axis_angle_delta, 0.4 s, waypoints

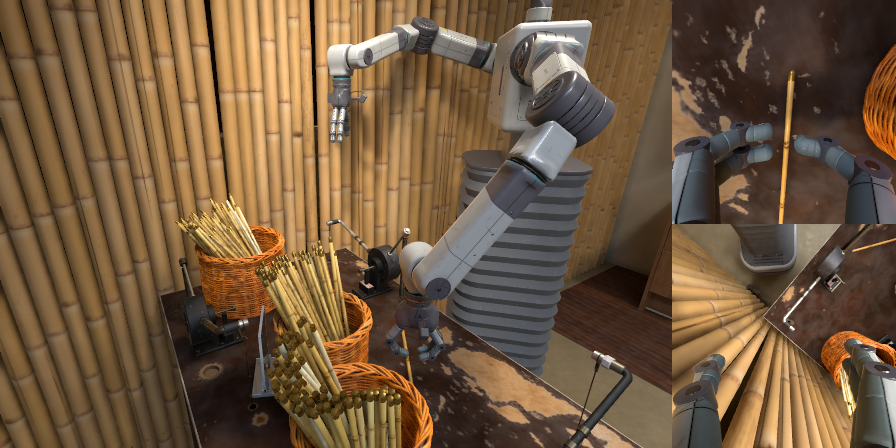R 555 108 460, 0 0 -100, 0 100 0, 126, tips 0 -75 146, 12 74 147, -12 74 147. L 264 634 44, 0 0 -100, 98 19 0, 19, tips 0 19 129, 12 -18 130, -12 -18 130. Camera 261 1326 625, 23 -90 -36, -97 -25 -1

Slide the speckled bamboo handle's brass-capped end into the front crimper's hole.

right position: 0.0 0.0 0.0
left position: 0.3 0.0 -4.6; rotation: -0.13 0.11 -0.99 0.5; gripper: 2.0; thumb: 0.0 0.0 0.0; index: 0.0 0.0 0.0; middle: 0.0 0.0 0.0
